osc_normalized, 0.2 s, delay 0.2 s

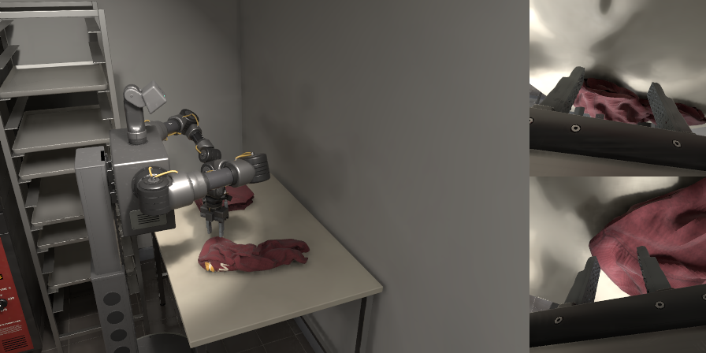R 319 44 88, 0 0 -100, 69 -72 0, 47. L 362 191 75, -5 -57 -82, 100 -8 0, 80. Base. Camera -16 -1478 1079, 31 85 -43, 94 -34 1

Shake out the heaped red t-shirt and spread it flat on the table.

[-0.005, 0.002, 0.004, 0.001, -0.001, -0.218, -0.08, 0.000, 0.000, 0.000, 0.000, 0.000, 0.000, -0.45, 0.000, 0.000, 0.000]
